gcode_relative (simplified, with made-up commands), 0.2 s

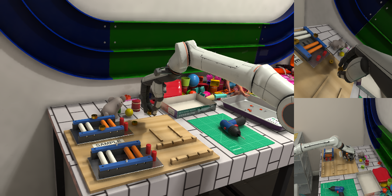R 765 34 87, 1 1 -100, 100 2 1, 13, tips 21 47 177, 34 83 178, 9 80 178, -14 59 81, -31 59 73. Camera -23 685 539, 73 -58 -37, -60 -80 7

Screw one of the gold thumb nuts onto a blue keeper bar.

G91 G1 X-26.7 Y31.0 Z9.3 A-0.1 B0.0 C5.5 S0.0
M100 (ring) 0.5 1.6 -1.6
M100 (little) -0.4 1.0 -0.3
